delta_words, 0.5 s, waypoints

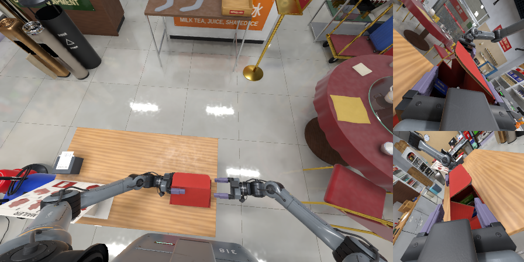R 109 791 -21, -97 23 3, 14 49 86, 75. L -70 821 -1, 100 -1 -7, -6 -64 -77, 94. Base. Head 6 69. Camera 1768, 0 93 36, 100 0 0

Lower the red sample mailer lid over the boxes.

R left 9 up 31 near 7 tipaway 11 ccw 3 tipright 17 L right 0 tipaway 0 close 1 B500500500
